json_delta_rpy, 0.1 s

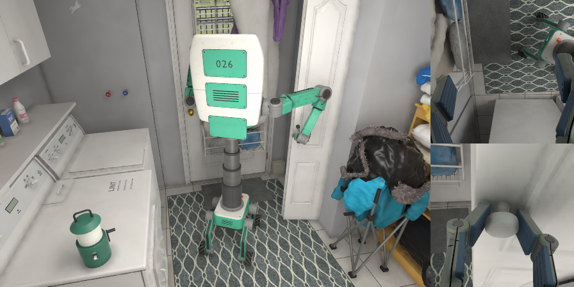R 332 -453 4, 91 17 -38, 18 -98 -1, 27. L 461 60 336, 13 -17 -98, -80 -61 0, 99. Base. Camera -1676 -437 998, 83 28 -48, 30 -95 -4

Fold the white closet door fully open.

{"right": {"grip": 0.50}, "left": {"grip": 0.84}}
